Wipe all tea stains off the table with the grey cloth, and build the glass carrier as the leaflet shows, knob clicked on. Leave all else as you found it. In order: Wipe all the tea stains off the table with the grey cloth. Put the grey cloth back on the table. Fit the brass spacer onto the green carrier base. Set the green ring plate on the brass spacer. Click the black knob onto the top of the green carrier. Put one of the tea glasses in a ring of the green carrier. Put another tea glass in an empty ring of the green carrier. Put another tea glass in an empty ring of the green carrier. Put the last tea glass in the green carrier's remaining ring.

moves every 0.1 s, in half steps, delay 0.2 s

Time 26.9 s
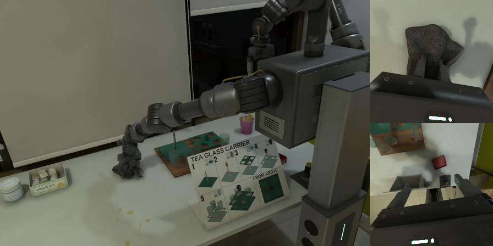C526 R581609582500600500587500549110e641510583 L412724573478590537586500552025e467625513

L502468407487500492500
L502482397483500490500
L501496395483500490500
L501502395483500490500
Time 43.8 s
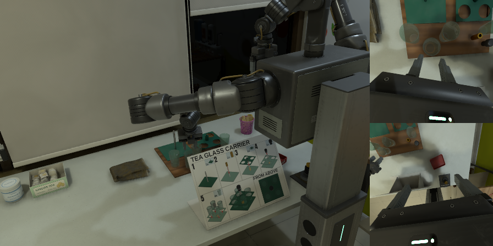C526 R586610583500600500590500543110e645510581 L496693567496593537599500512040e455608499

B496500430
B496500431
B496500436
B496500443
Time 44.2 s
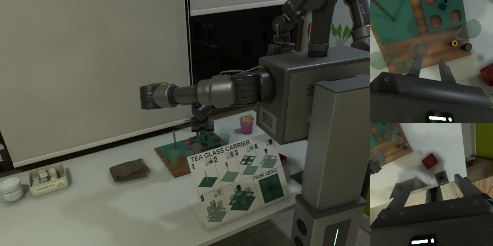C526 R607610585500600500597500524110e663510572 L515693588503593537600500492040e461608528

B497500453
B498500467
B499500482
L497502499
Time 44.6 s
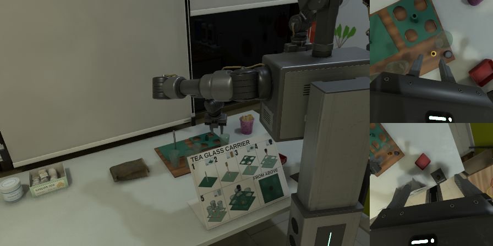C526 R623610583500600500600500508110e677510560 L533692601509593536597500476040e471608553

R496498501 L496500498
L496500498
hold
hold
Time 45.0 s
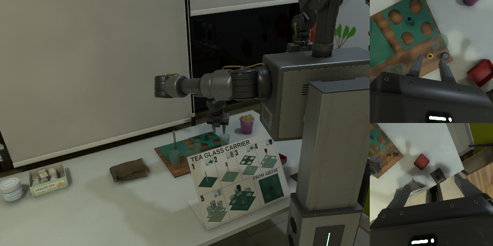C526 R624609582500600500600500506110e679510558 L535693602510593536596500474040e473608557

hold
L500526500
L500552500
L502566499
